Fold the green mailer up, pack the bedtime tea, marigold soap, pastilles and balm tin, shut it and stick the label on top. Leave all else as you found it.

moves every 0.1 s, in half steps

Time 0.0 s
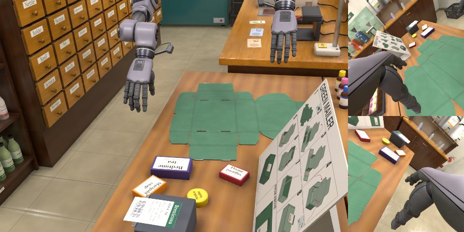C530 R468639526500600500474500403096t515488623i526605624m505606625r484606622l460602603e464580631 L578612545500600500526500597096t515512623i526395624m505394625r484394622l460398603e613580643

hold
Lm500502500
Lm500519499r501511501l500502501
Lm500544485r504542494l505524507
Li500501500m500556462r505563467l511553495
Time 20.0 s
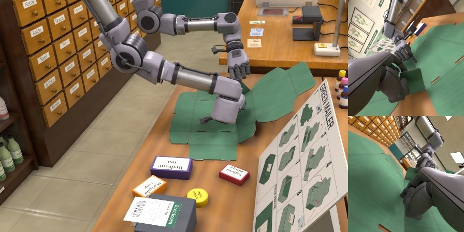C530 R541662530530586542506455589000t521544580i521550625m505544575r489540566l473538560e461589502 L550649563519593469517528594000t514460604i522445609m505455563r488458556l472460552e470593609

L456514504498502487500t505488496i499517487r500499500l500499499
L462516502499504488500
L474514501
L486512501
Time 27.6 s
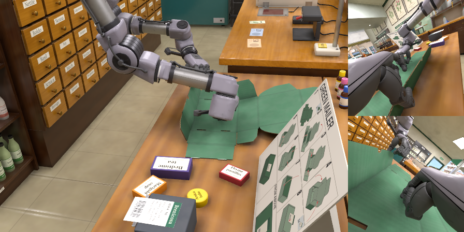C530 R531662533508590544516456588000t521544580i520548625m505544575r489540566l473538560e458590504 L510651570497588453451540578027t515483609i524424610m505456574r489460566l473463559e426591623

Ri499492496 L523524560514492509500
Ri499491496 L536514550510496503500
Ri499491496 L546498523503502493500
L549488492498510487500
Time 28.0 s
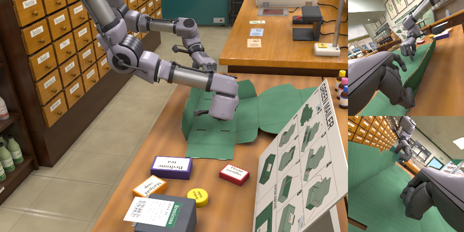C530 R531662533508590544516456588000t521544580i520548624m505544575r489540566l473538560e458590504 L518653578497591458451536579028t516483609i524424610m505456574r489460566l473463559e433592630

Ri499490495 L543482471495516486500
Ri499489495 L536482457494522485500
L524484448493526483500
L508490443492530486500
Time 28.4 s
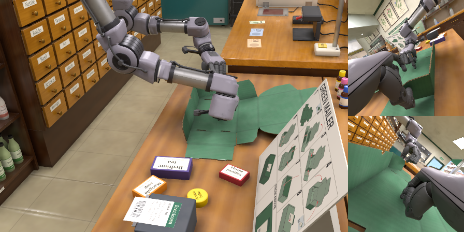C530 R531662533508590544516456588000t521544580i520545624m505544575r489540566l473538560e458590504 L526649569501589454470544584028t516484609i524424610m505456574r489460566l473463559e443594624

Ri499489495 L495494442491532487500
Ri499489494 L484496443489534488500t500498499
L471500447489536488500
L463504455489534491500
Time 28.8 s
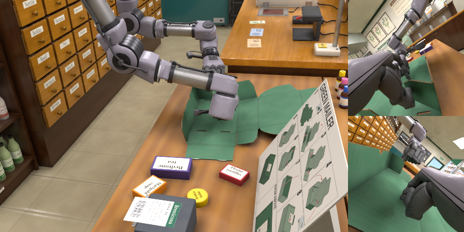C530 R531661533508590544516456588000t521544580i520543622m505544575r489540566l473538560e458590504 L522648557496585447497553585027t515483608i524424610m505456574r489460566l473463559e450596615

L456506463490532493500t500499500
L459506473491526494500
L464506481492520496500
L480504492
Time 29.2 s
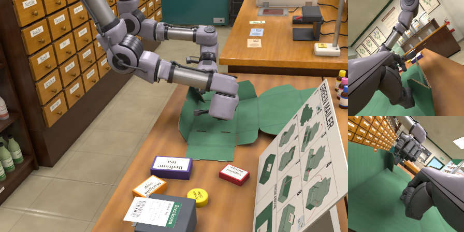C530 R531661533508590544516456588000t521544580i520542622m505544575r489540566l473538560e458590504 L514649552490582444514557581027t515482608i524424610m505456574r489460566l473463559e451596610

L496500498
L517496507503498500500
L539488514507496500500t500497501i500502500
L550476521513496498500t500494501i499505500
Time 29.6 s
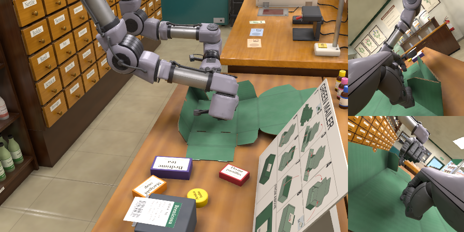C530 R531661533508590543516456588000t521544580i520541621m505544575r489540566l473538560e458590504 L519647554491584446513554583025t515481608i523425610m505456574r489460566l473463559e454596611

L555468529518496497500
L561466533519498496500t500496500i499505500
L569470531521500495500i499505500
L589482525519502492500
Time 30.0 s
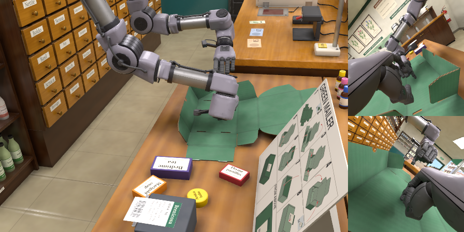C530 R531661533508590543516456588000t521544580i520540621m505544575r489540566l473538560e458590504 L535641561495591459514541590017t515476609i523432610m505456574r489460566l473463559e463595612

L604496518516502491500t500499500
L610504517515502489500t500498500
L604510514515502489500t501498498i500505498m500500499
L569518510509502491500t500501500i500500501m500501500
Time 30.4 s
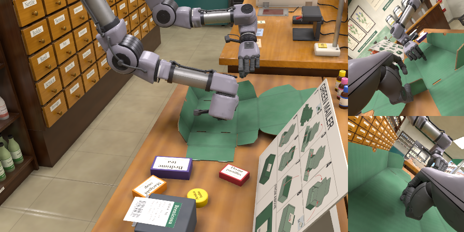C530 R531661533508590543516456588000t521544580i520540621m505544575r489540566l473538560e458590504 L556642565500595468518531593014t516474608i523434609m505456574r489460566l473463559e485588609

L530522503504502495500t500499500i500501500m500500499
L508518501t499500501i500497501m500500501
Lt500499500
Li500499500
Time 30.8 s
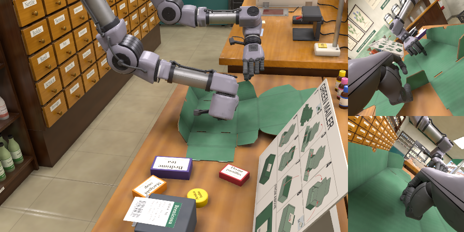C530 R531661533508590543516456588000t521544580i520540621m505544575r489540566l473538560e458590504 L560645566502595470520530593014t515474608i523433610m505457575r489460566l473463559e490586608

hold
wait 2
L496502501
hold
hold
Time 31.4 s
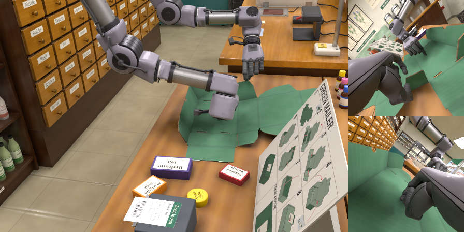C530 R531661533508590543516456588000t521544580i520539620m505544575r489540566l473538560e458590504 L560645566502595470520530593013t516473608i523434610m505457575r489460566l473463559e490586608

hold
L494512492
L492524486500498500500t500495499i499504499m500500499r500500499
L493528483t500499500i500501500r500500501
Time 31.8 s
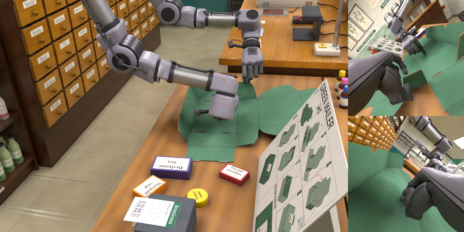C530 R531661533508590543516456588000t521544580i520539620m505544575r489540566l473538560e458590504 L559648564502595469519530594011t516472608i522435609m505457574r489460565l473463559e490586607

R493516497499500498500 L495524486t500496500i500504500
R490516497499500491500 L496518491i500504500r500500501
R489514498496500484500 L497512492t500497500i500505500
R487516499495500479500 L495510489t500498500i500505500m500500501
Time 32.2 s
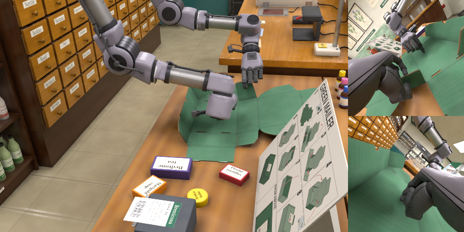C530 R531661533516589542512456589000t521544580i520538620m505544575r489540566l473538560e455591505 L559652561502595470519529594006t516469608i522440609m505457574r489460567l473463559e491586605

R487516499495500479500 L497504485t500497500i500505500
R488516497495500479500 L495502486t500502500i500505500
R486516498495500479500 L493502487i500505500
R488516497496500488500 Li500505500
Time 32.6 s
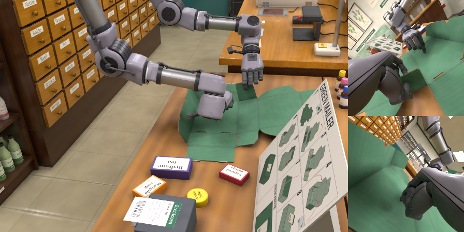C530 R531661533529587540506457590000t521544580i520538620m505544575r489540566l473538560e449593507 L559652559502595470519529594005t516471608i521446609m505456574r489460567l473463559e490585603

L493502497500498500500i500505500
L479498498499492491500t501493498i500503498m500500499r500500499
L463496497496484484500t501487495i499507494m500500497r500500497l500500498
L450498499492484479500t502480491i499512490
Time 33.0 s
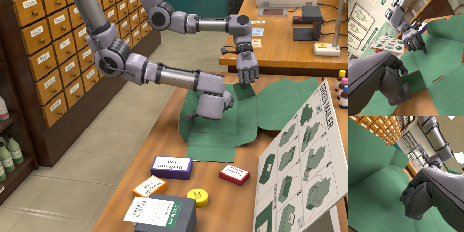C530 R531661533529587540505457590000t521544580i520538620m505544575r489540566l473538560e448593507 L555650559513594469514529595002t513470608i521453606m505455573r489460565l473463558e481590604

L443502499491488477500t504477489i499512490m500500497r500500497l500500497
R492516496 L439510497491488477500t506475489i499510494m500500497r500500497
L438520496488488477500m500500497r500500497l500500498
Ri500499500 L440530496488490477500m500500497r500500497l500500498
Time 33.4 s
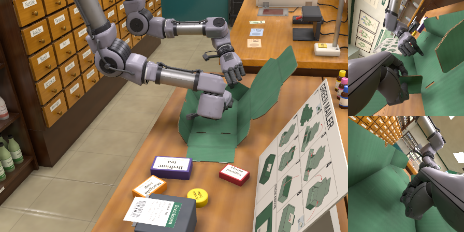C530 R531661533529587540506457590000t521544580i519535618m505544575r489540566l473538560e448593507 L547650560532589466511532594000t509469608i521455606m505453571r489460561l473463556e459595608

L446540497490492480500t509477489i499510492m500500497r500500497l500500498
L460544496492496486500m500500498l500499498
L475544496494500492500i499511490r500499497l500499498
L488532497m500502500l500499498
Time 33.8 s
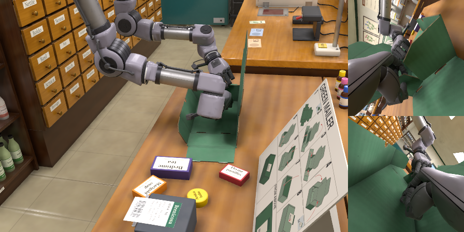C530 R530661533529587539506457590000t521544580i519535619m505544575r489540566l473538560e448593507 L539655560545582464512534593000t508467607i521454607m505451565r489460558l473462553e448596610

L496526495l500499498
Ri500501500 L503522493498502504500m500502500r500499499
hold
Ri500502501
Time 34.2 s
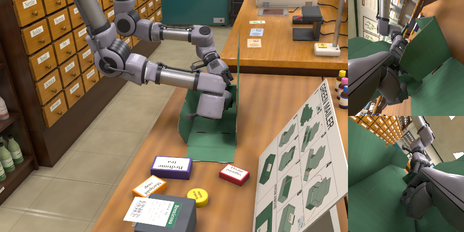C530 R531661533529587539505457590000t521544580i520536619m505544575r489540566l473538560e448593507 L538656560546582465511534593000t508467607i521454607m505451564r488458556l472461551e447596610

R491512494500502500500i500503502 Lm500503500r500498499l500499499
R490488483500504500500
R485460466503506500500
R487434445503508498500i500505503
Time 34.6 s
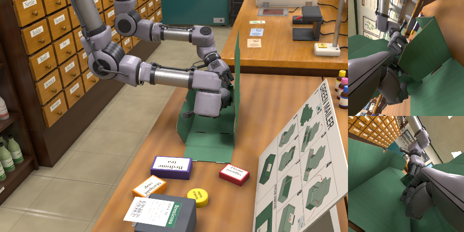C530 R529657530530587539508457590000t521544580i520539620m505544575r489540566l473538560e444594505 L539656560546582465512534593000t508466607i521454607m505452563r488457555l472460551e448596610

R482430427503506498500i501507504
R477442410503506498500i501507503
R478460400505508496500
R479478392510510497500
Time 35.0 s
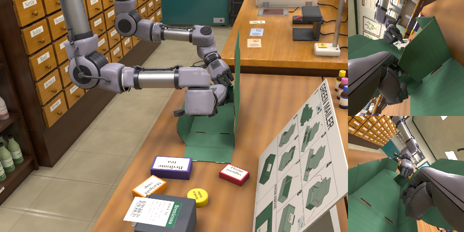C530 R524644509535585540513454588000t521544580i520545624m505544575r489540566l473538560e434595491 L539656560546582465512534593000t508466607i521454607m505452563r488457555l472460551e448596610

R482492390513516498500
R489500399516526501500
R495504417518534504500
R504508440519544509500
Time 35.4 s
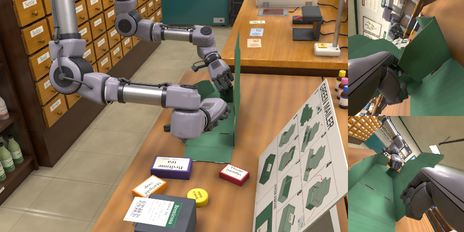C530 R523644489541581542531444577000t521544580i520545624m505544575r489540566l473538560e427591471 L539656560546582465512534593000t508466607i521454607m505452563r488457555l472460551e448596610

R512512455518550512500
R520514463518550512500 L496516498
R530516466517544510500
R546518472511528505500
